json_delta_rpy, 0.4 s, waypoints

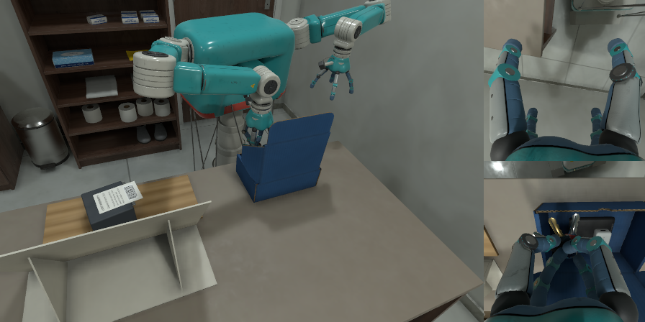R 372 -145 958, -1 0 -100, 84 54 -1, 30, tips 0 -16 122, 7 0 116, 0 27 122, -3 0 115. L 302 253 1026, 0 0 -100, -72 -70 0, 126, tips 0 73 123, 72 0 123, 0 -73 123, -73 0 123. Base. Camera 954 -630 1531, -61 45 -65, 55 83 6

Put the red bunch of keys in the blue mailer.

{"right": {"position": {"x": 54.7, "y": 23.0, "z": -20.1}, "rotation": {"roll": 0.3, "pitch": -0.5, "yaw": 0.6}, "grip": 0.12, "thumb": {"thumb_x": 0.0, "thumb_y": 14.4, "thumb_z": -7.8}, "index": {"index_x": -3.9, "index_y": 0.0, "index_z": -2.2}, "middle": {"middle_x": 0.0, "middle_y": -20.9, "middle_z": -8.8}, "ring": {"ring_x": 3.8, "ring_y": 0.0, "ring_z": -2.6}}, "left": {"position": {"x": -0.2, "y": -0.2, "z": 0.3}, "thumb": {"thumb_x": 0.0, "thumb_y": -0.5, "thumb_z": -0.2}, "index": {"index_x": 0.3, "index_y": 0.0, "index_z": -0.1}, "middle": {"middle_x": 0.0, "middle_y": -0.9, "middle_z": -0.1}, "ring": {"ring_x": 0.3, "ring_y": 0.0, "ring_z": 0.1}}}
